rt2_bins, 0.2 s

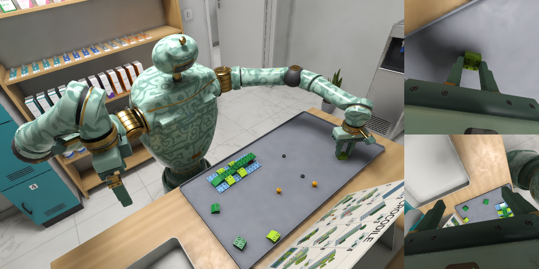R 440 -365 1152, -1 -1 -100, -96 29 0, 110. L 634 418 836, 0 0 -100, -63 -77 0, 31. Base. Camera 855 -390 1542, -66 42 -62, 61 78 -13

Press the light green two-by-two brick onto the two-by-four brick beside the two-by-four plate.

0 128 128 128 128 128 128 0 128 128 128 128 128 128 184 128 128 128
